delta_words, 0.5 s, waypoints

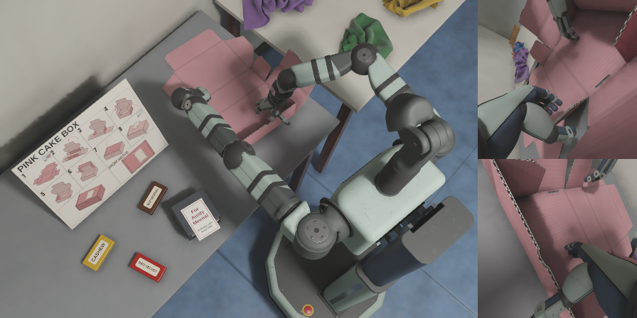R 151 1551 781, 37 89 -27, -70 46 55, 81, tips 15 -31 89, 18 110 90, 3 110 91, -11 111 88. L -108 1531 817, -18 98 4, -65 -9 -75, 42, tips 13 -12 104, 18 -67 105, 3 -66 105, -10 -67 102. Base. Camera 1585, 2 93 38, 100 -2 0

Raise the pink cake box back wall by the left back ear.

R right 1 down 16 near 3 tipnear 2 ccw 1 tipright 2t500503502i500500500m504509497r500500501 L down 11 away 5 tipaway 0 close 1t500498500i500503500m500502500r500502500 B500500500
